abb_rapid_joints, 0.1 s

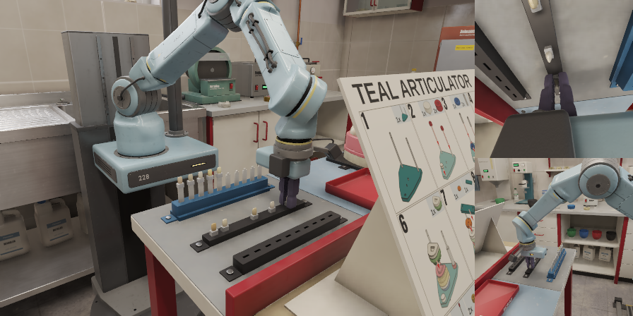R joints -25 51 -33 87 16 61 55, 639 56 24, -1 0 -100, -100 0 1, 7. Torso joints 531. Base. Camera 997 -347 283, -75 58 -32, 61 79 1
MoveAbsJ [-25.1,51.2,-32.9,86.8,16.0,61.0,55.4], vmax, fine, tool0;
g_MoveTo 7.4;
Set_torso [530.9];
Set_base [0.0,0.0,0.0];

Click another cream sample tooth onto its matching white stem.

MoveAbsJ [-25.2,50.9,-33.1,86.7,15.6,61.6,55.5], vmax, fine, tool0;
g_MoveTo 0.5;
